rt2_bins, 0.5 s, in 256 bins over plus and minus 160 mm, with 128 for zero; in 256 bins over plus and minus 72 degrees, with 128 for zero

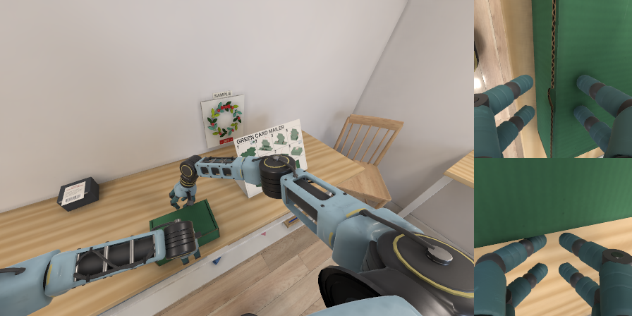R 598 -12 873, 13 37 -92, 2 93 37, 12, tips 18 -14 131, 19 14 131, -19 14 131, -19 -14 131. L 418 2 877, 38 0 -92, 92 -1 38, 42, tips 19 31 130, 19 -27 130, -19 -28 130, -19 31 131. Base. Camera 131 -40 1461, 68 -36 -64, -47 -88 0

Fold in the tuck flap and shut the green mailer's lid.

0 128 128 128 128 128 128 228 128 128 128 128 128 128 128 128 128 128 128 128 128 128 123 128 128 128 151 128 131 129 128 124 129 128 125 129 128 132 129 128 128 128
